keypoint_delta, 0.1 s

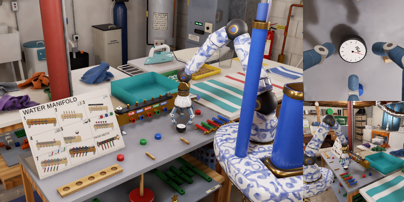R 172 786 1485, 0 100 0, -12 0 -99, 61, tips 0 -39 147, 34 19 147, -33 19 146. Base. Camera 856, 1 41 91, 100 -2 0

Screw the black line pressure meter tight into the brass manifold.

R499513501501500504500501495t500500500i500500500m500500500 B500500500
